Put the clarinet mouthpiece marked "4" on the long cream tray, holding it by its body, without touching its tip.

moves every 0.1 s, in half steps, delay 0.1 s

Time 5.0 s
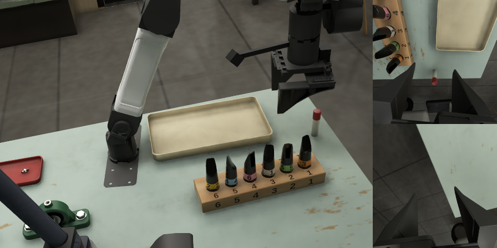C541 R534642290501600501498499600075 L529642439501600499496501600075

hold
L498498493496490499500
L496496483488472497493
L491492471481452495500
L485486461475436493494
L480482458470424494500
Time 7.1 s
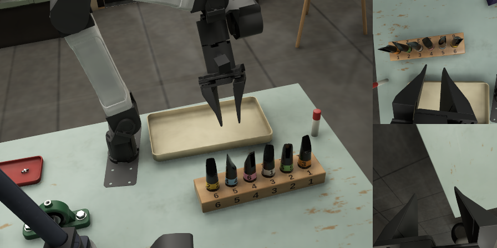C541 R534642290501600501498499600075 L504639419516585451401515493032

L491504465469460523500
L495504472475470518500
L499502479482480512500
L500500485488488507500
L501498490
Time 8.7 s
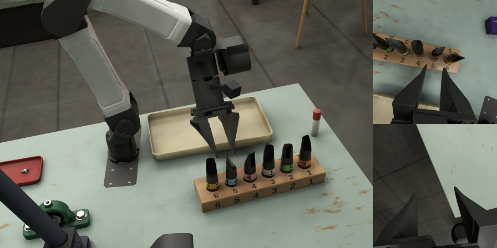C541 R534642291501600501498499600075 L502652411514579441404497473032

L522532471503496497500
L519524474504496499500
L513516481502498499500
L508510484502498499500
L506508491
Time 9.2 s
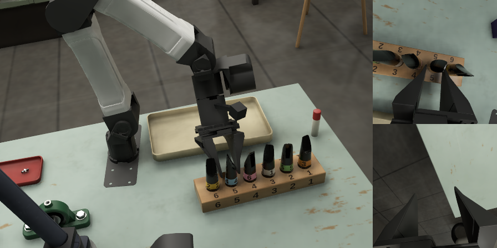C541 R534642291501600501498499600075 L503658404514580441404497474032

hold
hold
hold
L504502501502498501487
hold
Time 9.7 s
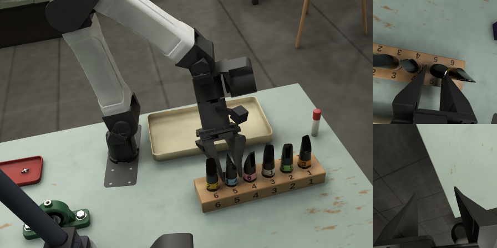C541 R534642290501600501498499600075 L504659403514580441404497473032

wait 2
L501502502
L495494503501500502494
L489484503502500507500
L485468502502500509500
L483454502
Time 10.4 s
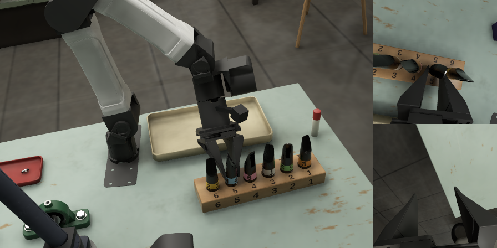C541 R534642290501600501498499600075 L504657403514580441404497473023

L481444501502502509500
L477440502500506506500
L471446517499512502500
L461460539497516497500
L455478569497518497500
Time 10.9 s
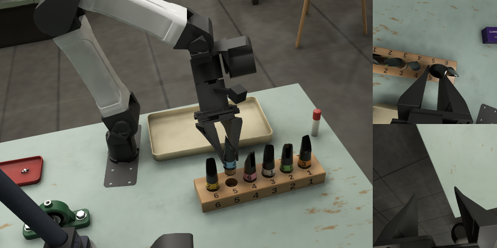C541 R534642291501600501498499600075 L503646406514580442403498474023

L451492595497518495500
L449504611
L448514619501518496500
L448520619501516496500
L452524620503514497500
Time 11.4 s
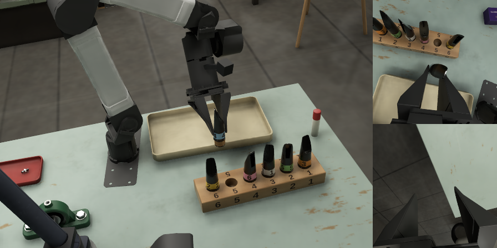C541 R534642290501600501498499600075 L499647425515580442404499473023

L458530615503512497500
L467532605502508499500
L477532581502506499500
L486530554502504499500
L492520529
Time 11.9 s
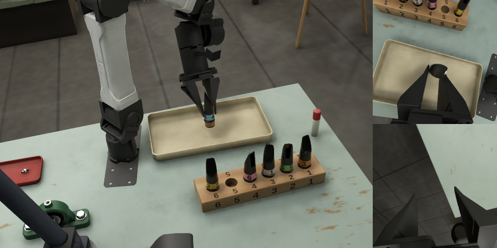C541 R534642290501600501498499600075 L494652446516580442404500473023

L496514514502502499500
L500508508
L501504504502502499500
hold
L499506504
L502518507502500499500
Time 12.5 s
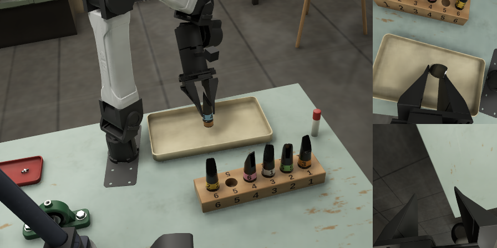C541 R534642290501600501498499600075 L494654448516580442404500473023

L504534509
L504542507502498499500
L503544505502496499500
L501536502502496499500
L502528501500496500500
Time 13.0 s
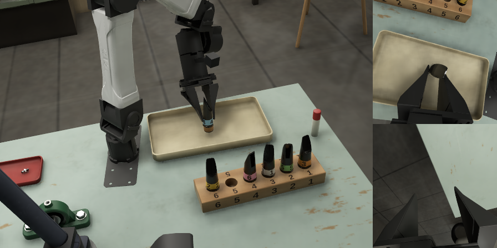C541 R534642290501600501498499600075 L494659448516580441404499473023

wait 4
L500500500500500500500
hold
hold
hold
L500500500
hold
hold
hold
L500500500500500500523
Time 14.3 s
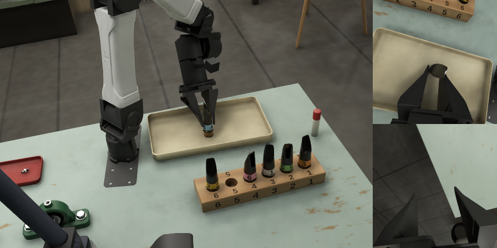C541 R534642290501600501498499600075 L493661448516578440404498472023

hold
hold
hold
L497498503500500500511
L485490511501504504500
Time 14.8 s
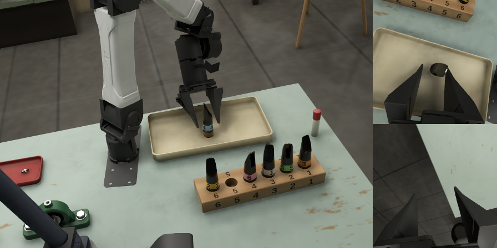C541 R534642290501600501498499600075 L493661448516578440404498472046

L474478520500506508513
L467456533504508509500
L465438540507508512505
L467422541512508511500
L472414538516506510500
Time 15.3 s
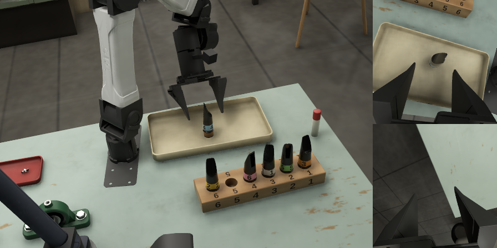C541 R534642290501600501498499600075 L492657453516581443404498472075

L480420530516502508500
L488432522515500506500
L491454510509498506500
hold
L492488498500498506500
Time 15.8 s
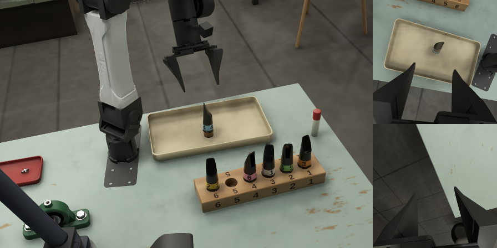C541 R534642290501600501498499600075 L491643461515587454404501472075

hold
hold
hold
L496498499
hold
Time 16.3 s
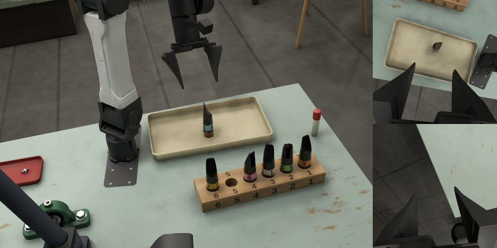C541 R534642290501600501498499600075 L490642461513588454404500472075

hold
hold
hold
hold
hold
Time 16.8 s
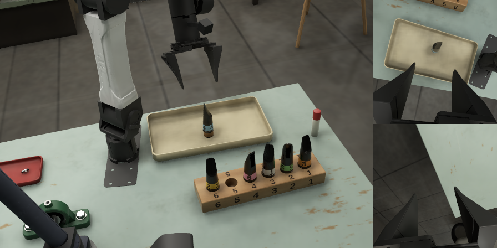C541 R534642290501600501498499600075 L490642461513588454404500472075

done
